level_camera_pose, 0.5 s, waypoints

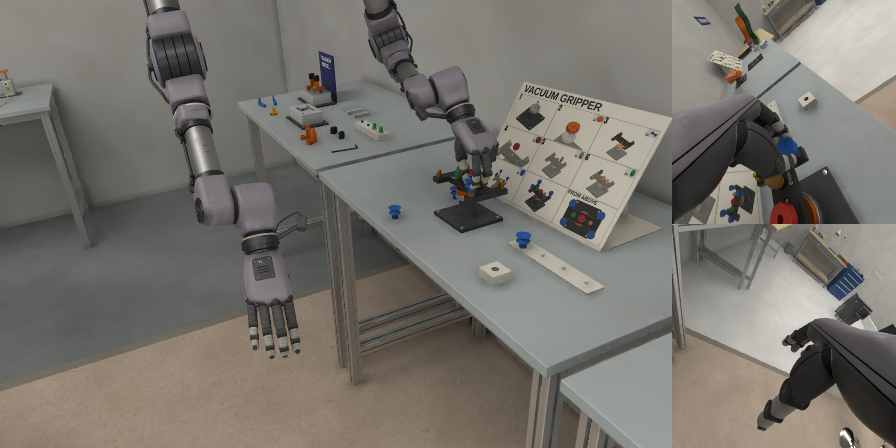R -140 597 782, 0 100 0, 23 0 -97, 96, tips 15 -12 123, 26 105 124, 5 106 125, -16 106 122, -40 102 103. L 261 508 1149, 2 100 -3, -40 4 92, 17, tips 15 -31 124, 22 -63 126, 5 -62 125, -12 -43 56, -28 -41 51. Base. Camera 640, -4 46 89, 100 8 0
R465649445500600500523500403096t500500500i500500500m500500500r500500500l500500500 L565627537502600497460504592017t500500500i500500500m500500500r500500500l500500500 B500500500

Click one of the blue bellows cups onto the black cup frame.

L565628537502600497460504592002t503485495i499511497m500504498l500501500 B501500500
